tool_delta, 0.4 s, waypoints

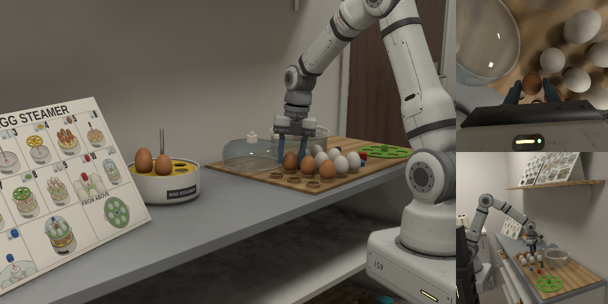R 173 429 1680, -9 100 0, 100 9 -3, 44. Base. Camera 477, 0 24 97, 100 0 0

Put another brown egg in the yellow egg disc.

R500498488500500500493 B500500500
